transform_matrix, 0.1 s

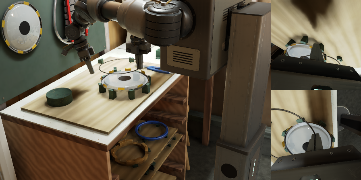R 434 -121 1018, -4 -1 -100, -99 -13 4, 2. L 609 29 1009, -24 -14 -96, 69 -72 -7, 0. Base. Camera -407 1025 1576, 55 -72 -43, -81 -59 -4
right matrix: 0.128 -0.991 -0.039 0.434 -0.992 -0.128 -0.008 -0.121 0.003 0.040 -0.999 1.018; gripper: 0.002
left matrix: 0.681 0.690 -0.245 0.609 0.680 -0.720 -0.136 0.029 -0.270 -0.074 -0.960 1.009; gripper: 0.000
base: 0.000 0.000 0.000

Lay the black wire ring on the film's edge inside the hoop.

right matrix: 0.128 -0.990 -0.051 0.395 -0.992 -0.128 -0.006 -0.086 -0.001 0.052 -0.999 1.019; gripper: 0.000
left matrix: 0.681 0.690 -0.244 0.609 0.681 -0.720 -0.136 0.029 -0.270 -0.073 -0.960 1.009
